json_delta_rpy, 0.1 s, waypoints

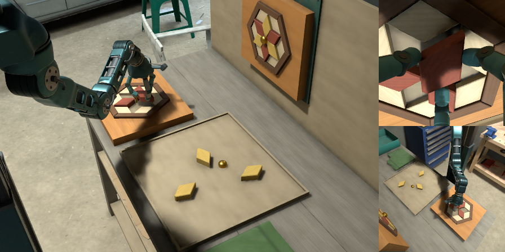R 477 395 87, 0 0 -100, -86 -51 0, 50, tips 0 -35 152, 28 16 152, -28 16 152. Base. Camera 43 -1060 1098, 31 72 -62, 90 -43 -6

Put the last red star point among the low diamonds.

{"arm": {"position": {"x": 0.5, "y": -0.8, "z": -3.1}, "grip": 0.24, "thumb": {"thumb_x": 0.0, "thumb_y": 8.6, "thumb_z": -2.9}, "index": {"index_x": -7.0, "index_y": -8.0, "index_z": -3.0}, "middle": {"middle_x": 5.9, "middle_y": -7.9, "middle_z": -2.9}}}
